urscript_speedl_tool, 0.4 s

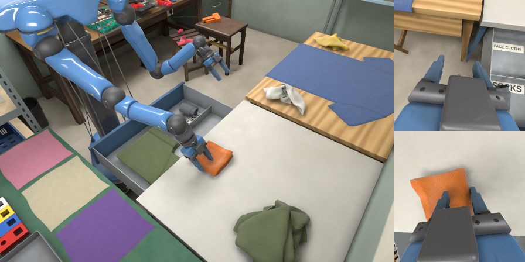R 8 869 646, 47 87 -18, -63 18 -75, 52. L 124 841 1253, 60 71 -38, -63 12 -76, 70. Base. Camera 1047, -2 72 69, 100 3 0

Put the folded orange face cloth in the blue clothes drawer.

speedl(in_tool([-0.003, 0.001, 0.007, 0.00, 0.00, 0.00]), a=5) # right
rq_move(115) # right
speedl(in_tool([0.000, 0.000, 0.000, 0.00, 0.00, 0.00]), a=5) # left
rq_move(64) # left
set_base([0.000, 0.000, 0.000])
